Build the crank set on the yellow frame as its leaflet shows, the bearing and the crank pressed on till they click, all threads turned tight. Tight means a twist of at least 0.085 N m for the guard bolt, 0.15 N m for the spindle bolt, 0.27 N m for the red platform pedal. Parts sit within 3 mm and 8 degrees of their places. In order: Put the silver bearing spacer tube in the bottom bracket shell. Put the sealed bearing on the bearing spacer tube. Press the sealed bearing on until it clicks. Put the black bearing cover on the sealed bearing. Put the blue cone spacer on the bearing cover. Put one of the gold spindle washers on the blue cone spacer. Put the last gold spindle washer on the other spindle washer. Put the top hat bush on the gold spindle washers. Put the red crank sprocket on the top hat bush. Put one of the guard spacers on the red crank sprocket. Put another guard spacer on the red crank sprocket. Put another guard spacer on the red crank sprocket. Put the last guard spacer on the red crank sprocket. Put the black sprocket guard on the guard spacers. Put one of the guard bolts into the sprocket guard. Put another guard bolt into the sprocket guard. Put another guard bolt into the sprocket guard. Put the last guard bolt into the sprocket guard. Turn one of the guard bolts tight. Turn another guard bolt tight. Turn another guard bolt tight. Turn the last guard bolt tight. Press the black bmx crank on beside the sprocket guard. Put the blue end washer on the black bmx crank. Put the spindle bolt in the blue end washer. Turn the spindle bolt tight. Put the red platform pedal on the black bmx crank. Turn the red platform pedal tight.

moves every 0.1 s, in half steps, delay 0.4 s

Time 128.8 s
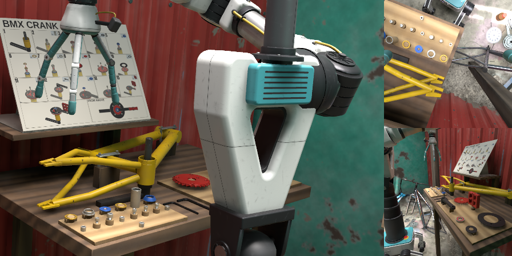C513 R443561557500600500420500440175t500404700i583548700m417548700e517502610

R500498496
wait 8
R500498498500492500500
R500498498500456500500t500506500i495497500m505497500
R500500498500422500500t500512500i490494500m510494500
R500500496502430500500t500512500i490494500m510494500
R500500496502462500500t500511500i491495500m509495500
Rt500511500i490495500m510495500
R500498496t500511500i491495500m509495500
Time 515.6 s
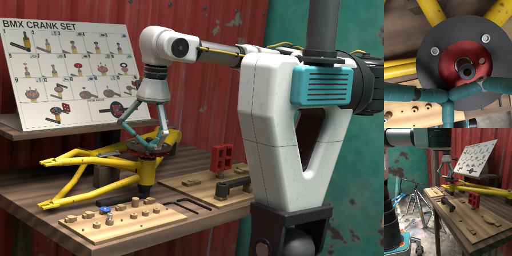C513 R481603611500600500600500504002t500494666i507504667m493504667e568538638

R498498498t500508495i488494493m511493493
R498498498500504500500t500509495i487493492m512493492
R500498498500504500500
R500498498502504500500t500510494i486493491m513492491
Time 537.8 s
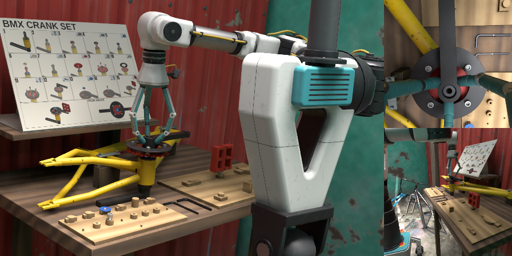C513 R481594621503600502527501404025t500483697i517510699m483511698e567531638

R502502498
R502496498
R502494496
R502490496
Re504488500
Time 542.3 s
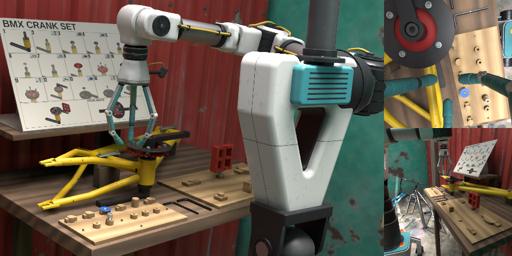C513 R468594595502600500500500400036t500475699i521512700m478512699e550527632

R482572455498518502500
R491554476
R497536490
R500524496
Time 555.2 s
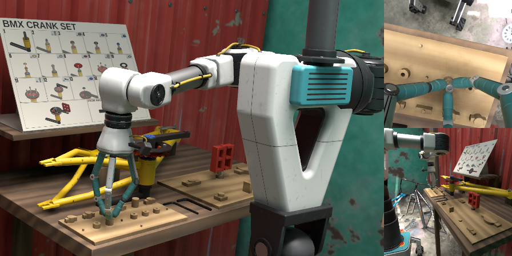C513 R466625563500600500412500453010t500492700i511507700m489506700e534540623

Rt500510496
Rt500509497i485492494m513497495
Rt500506498m513499496
Rm513500496
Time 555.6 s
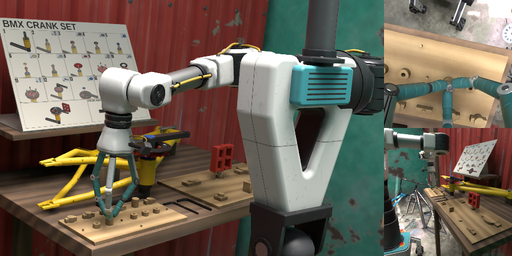C513 R466625563500600500412500453005t500494698i511506699m491503699e534540623

hold
hold
R500496498m514501496
R500490498
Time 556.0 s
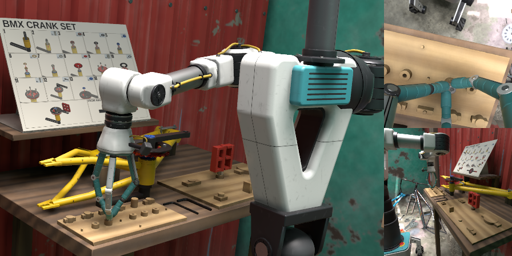C513 R466625563500600500412500453004t500496698i511506699m492502698e534540623

R500484498
R500474498
R500460500
R503446510500496500500t500504499i483496494m514497495
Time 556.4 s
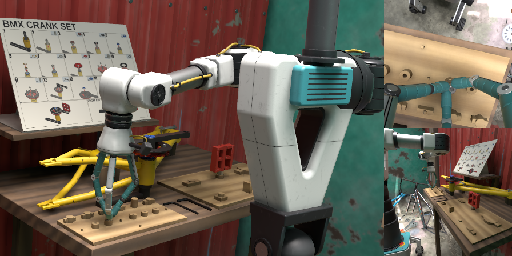C513 R466624563500600500412500453004t500496698i511506699m492503698e534540623

R508430532502474500500t500506498i489496496m508491496
R515420555502446500500
R517432559500434498500t500499503i499501502m499496502
R512460537500454498500
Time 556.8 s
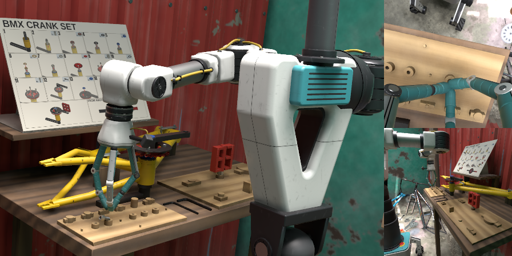C513 R466618564499600500412499453000t500498697i507503698m497507698e535537624

Rt500500501i497500501m502497501
Ri494498500m504496500
Ri497500499m502498499
Rt500506498i493497497m507495496
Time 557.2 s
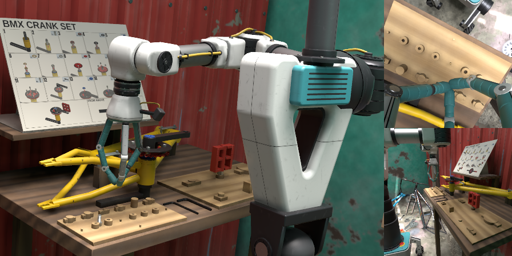C513 R468606573499600500432499427001t500497700i509504700m494505700e542530628

R500498496500496500500t500505498m506495496
R498500494500488500500t500499499i499500498m501498498
R495500490500478500500t500490499i505504499m493502499
R493502486500468500500t500486500i509506500m489505500
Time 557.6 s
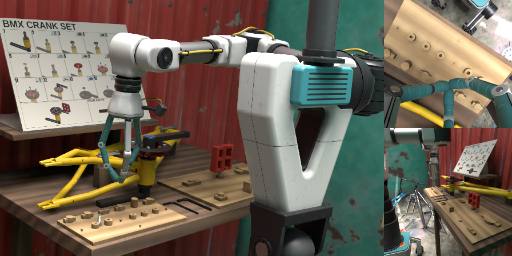C513 R468606573500600500433500426000t500496700i507503700m495504700e542530628

R491502482500460500500
R489502481500456500500
R489502479500456500500
R489504479500456500500
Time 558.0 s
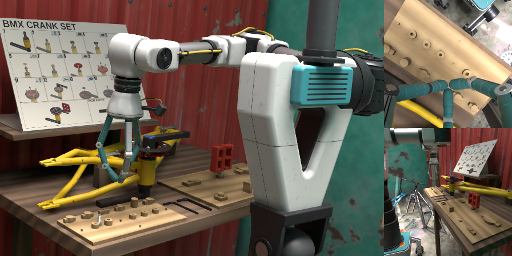C513 R468606572500600500442500418013t500487699i511507699m489506699e541530627

R489504479502458500500
R489504479502458500500
R489504479500456500500
R489504479500456500500
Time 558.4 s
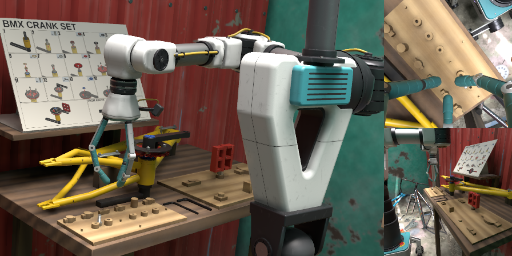C513 R466607569500600500467500406023t500482699i516509700m484509700e538531626

R489504481500456502500e487500491
R489506479500456502500
R491508480500456500500
R491510482500456500500
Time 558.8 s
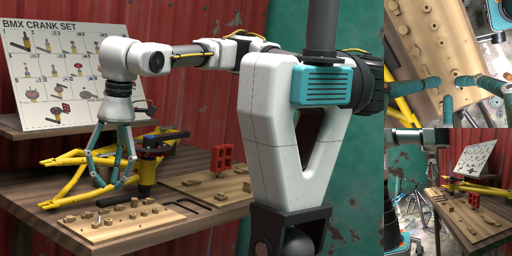C513 R464608566500600500490500400023t500482699i516509700m484509700e535532624

R491512484500458500500
R493514484500458500500
R493514486500458500500
R493516488500456500500
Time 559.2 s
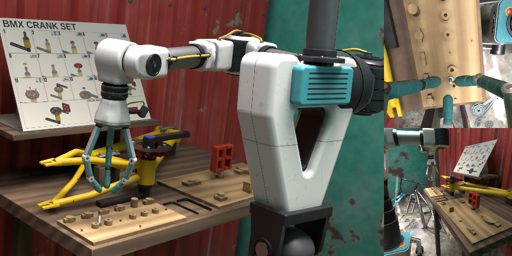C513 R462610562500600500521500402023t500482699i516509700m484509700e532533621

R495516490500456500500
R498518492500456500500
R498516494500458500500
R500512496500464500500
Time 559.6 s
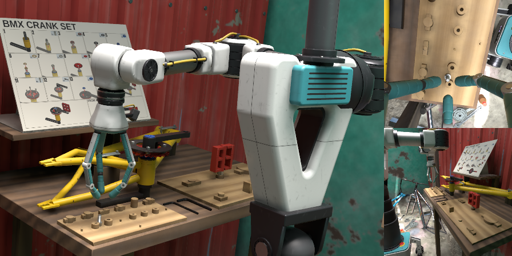C513 R461612561500600500544500410023t500482699i516509700m484509700e531534620

R500506496500472502500
R500502498500482502500
hold
hold
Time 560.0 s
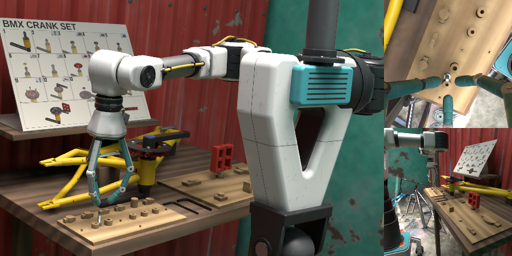C513 R460616560501600500566499425023t500482699i516509700m484509700e530536619

hold
R500504496
R498512496
R498520496
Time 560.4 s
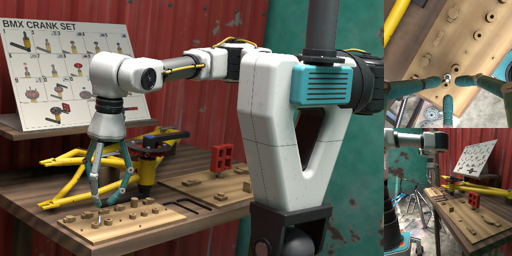C513 R460616560500600500574500433023t500482699i516509700m484509700e530537620

R498524498e496506496
R500526498502500500500e496508496
R498526498
R500524496
R500518498
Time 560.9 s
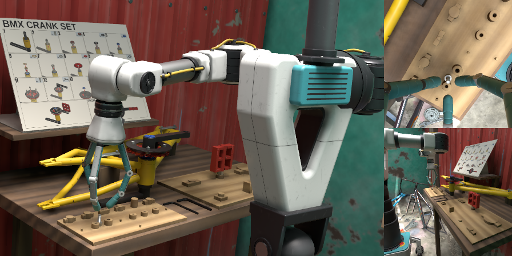C513 R460619560500600500574500433023t500482699i516509700m484509700e530538619

R500512498
R500506498
R500504498
hold
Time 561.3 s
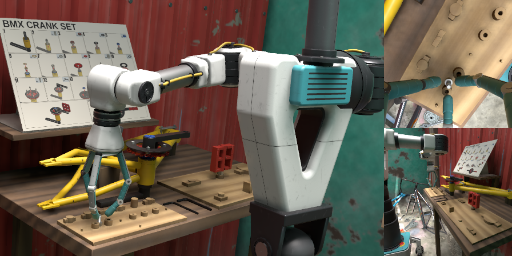C513 R460624560500600500574500433024t500482699i516509700m484509700e529540619

hold
hold
Rt500505500i496497500m505497500
hold
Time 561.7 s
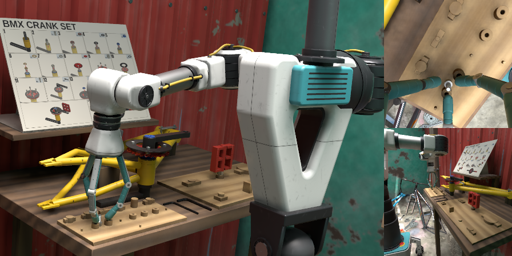C513 R460625560500600500574500433024t500482699i516509700m484509700e529541619

Rt500505500i496498500m505497500
Rt500505500i495498500m505497500
Ri496498500m505497500
Rt500505500i496497500m505497500
Rt500505500i496497500m505497500
Rt500501500i499499500m502499500
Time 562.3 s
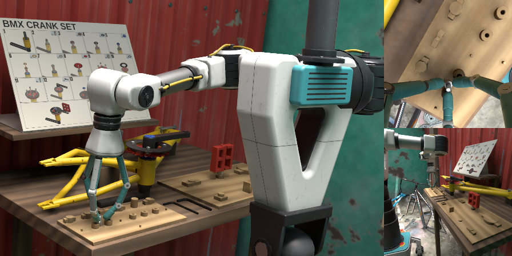C513 R460625560500600500574500433013t500487699i512506700m489506700e529541619

Rt500503498i494496497m507496497
Rt500506497i490495495m510494495
hold
Ri491496497m509496496
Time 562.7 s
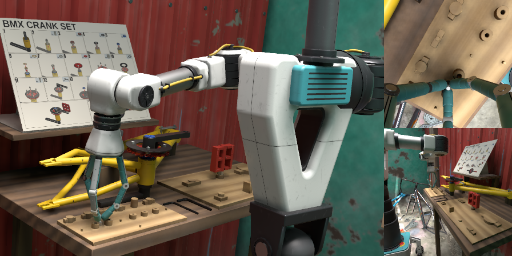C513 R460625560500600500574500433004t500492700i508505700m493504700e529541619

hold
hold
R500494496i491495496
R500490496
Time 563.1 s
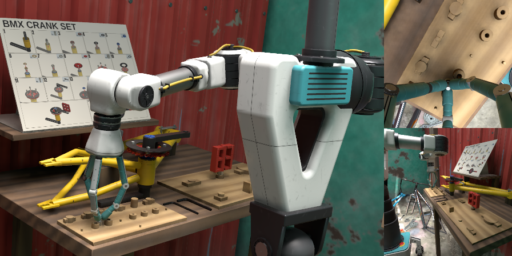C513 R460625560500600500574500433002t500492699i507504699m494503700e529541619

R502482498
R506476502
R517466509500498498500
R531456516500494498500
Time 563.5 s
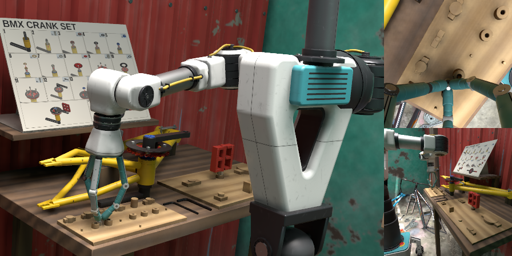C513 R460625560500600500574500433002t500492699i507504700m495503700e529541619

R554450529500490500500
R574450542500488500500
R589458555500488498500
R593468561500490498500e599476555
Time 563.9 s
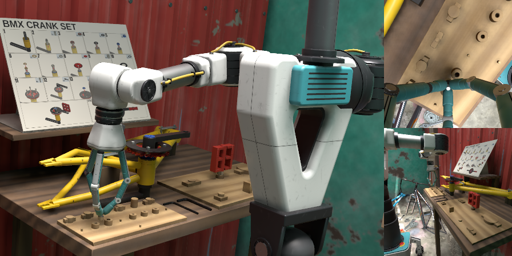C513 R462620561500600500574500433002t500492699i507504699m494503700e532538621

R594480563500490498500
R594486565500490498500
R592490567500488498500
R592492567500488498500
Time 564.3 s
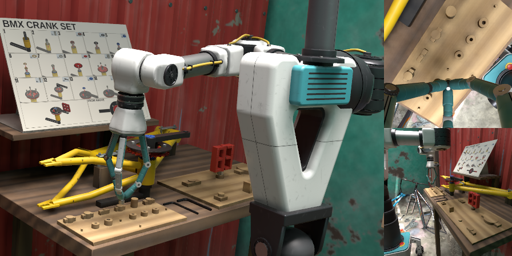C513 R475612569500600500579500439002t500492699i507504699m494503700e547533631

R590494569500488498500
R586496573502490498500e623494519
R580496580502490498500e627494513
R575498584502490498500e622496505
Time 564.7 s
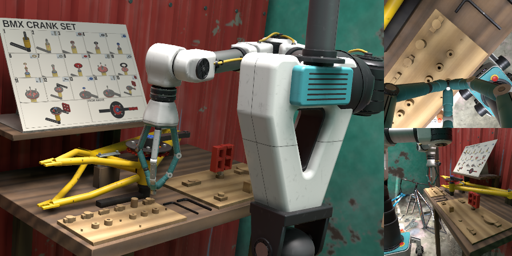C513 R492610582500600500583500444002t500492699i507504699m494503700e568532638

R569498588500488498500
R563500593500488500500
R557502597500490500500
R555502599502490500500
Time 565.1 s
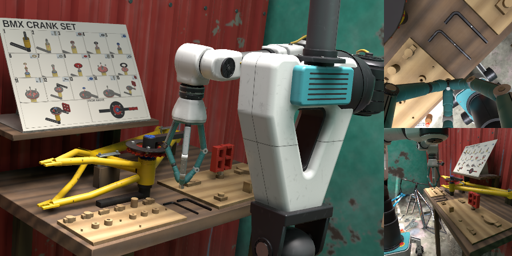C513 R508609596500600500587500450002t500492699i507504699m494503700e590531641

R554502601502490498500
R552504601502488498500
R552506601502488500500e569500480
R550508601502490500500
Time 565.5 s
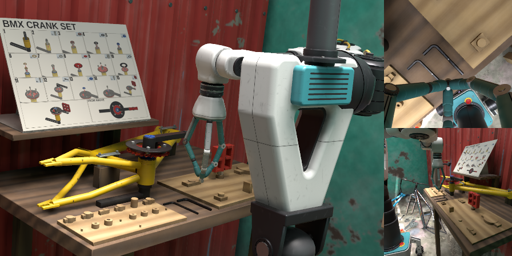C513 R518610611500600499589500455002t500492699i507504699m494503700e605532640

R547508600502490500500
R543510592502490500500
R534510570502492508500
R524510545507496516500
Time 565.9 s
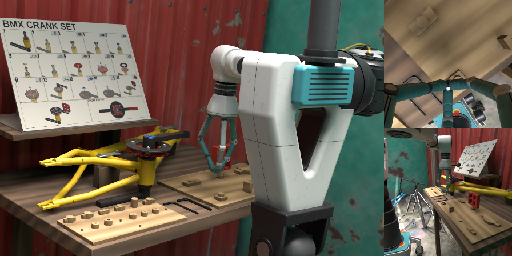C513 R529611632500600500593500463002t500492699i507504699m494503700e622533636

R519510523509500526500
R517512513514500533500
R514516505514500537500
R512518503514500541500
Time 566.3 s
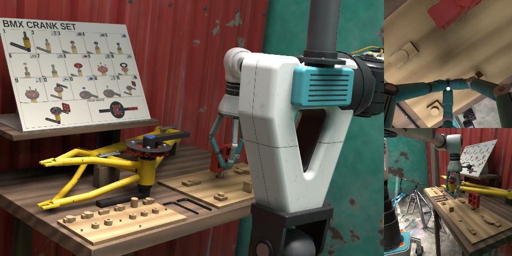C513 R536613647499600500595501468002t500492699i507504699m494503700e627534634

R510520499514500543500
R510520497514500543500
R508520494516500543500
R508522494516500543500
